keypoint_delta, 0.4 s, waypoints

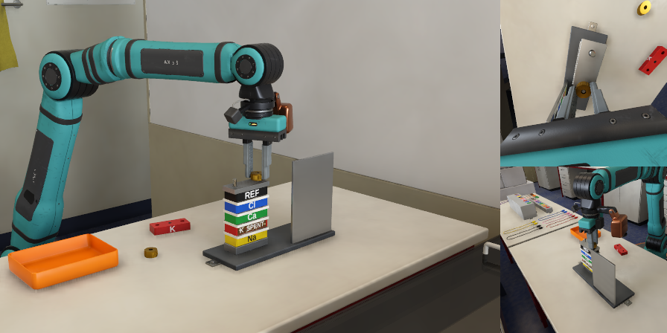R 15 349 1297, 0 100 0, -93 0 38, 26. Camera 521, 0 25 97, 100 0 0

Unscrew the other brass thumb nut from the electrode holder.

R500499500473501530526501471
